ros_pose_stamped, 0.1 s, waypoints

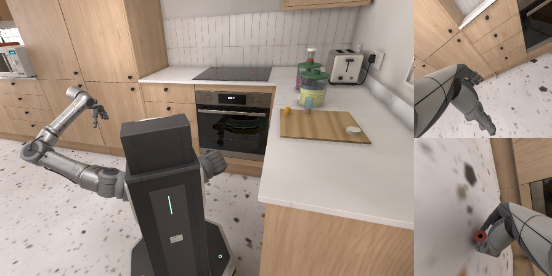R 527 -181 25, -12 -55 -83, 98 -22 0, 15, tips 15 28 134, 17 70 135, 7 47 74, -10 44 66. L 623 320 804, 0 0 -100, -94 34 0, 104, tips 9 10 133, 25 -112 135, 6 -113 135, -11 -113 131. Base. Camera -737 -3 1311, 85 -21 -47, -27 -96 -6
right_pose: {position: {x: 0.5266, y: -0.1812, z: 0.0254}, orientation: {x: 0.747, y: 0.597, z: -0.228, w: 0.183}}
right_gripper: {position: 0.0148}
right_thumb: {thumb_x: 0.0149, thumb_y: 0.0279, thumb_z: 0.1338}
right_index: {index_x: 0.0166, index_y: 0.0703, index_z: 0.1352}
right_middle: {middle_x: 0.0068, middle_y: 0.0474, middle_z: 0.0743}
right_ring: {ring_x: -0.0105, ring_y: 0.0441, ring_z: 0.0662}
left_pose: {position: {x: 0.6230, y: 0.3195, z: 0.8041}, orientation: {x: 0.574, y: -0.819, z: 0.001, w: 0.001}}
left_gripper: {position: 0.1037}
left_thumb: {thumb_x: 0.0088, thumb_y: 0.0100, thumb_z: 0.1331}
left_index: {index_x: 0.0249, index_y: -0.1125, index_z: 0.1348}
left_middle: {middle_x: 0.0065, middle_y: -0.1126, middle_z: 0.1353}
left_ring: {ring_x: -0.0113, ring_y: -0.1133, ring_z: 0.1313}
base: {forward: 0.0000, left: 0.0000, turn_left: 0.000}

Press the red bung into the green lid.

right_pose: {position: {x: 0.5268, y: -0.1811, z: 0.0305}, orientation: {x: 0.746, y: 0.599, z: -0.226, w: 0.183}}
right_gripper: {position: 0.0003}
right_thumb: {thumb_x: 0.0157, thumb_y: 0.0452, thumb_z: 0.1289}
right_index: {index_x: 0.0188, index_y: 0.0540, index_z: 0.1301}
right_middle: {middle_x: 0.0069, middle_y: 0.0474, middle_z: 0.0696}
right_ring: {ring_x: -0.0104, ring_y: 0.0451, ring_z: 0.0613}
left_pose: {position: {x: 0.6230, y: 0.3196, z: 0.8045}, orientation: {x: 0.576, y: -0.817, z: 0.001, w: 0.000}}
base: {forward: 0.0000, left: 0.0000, turn_left: 0.001}
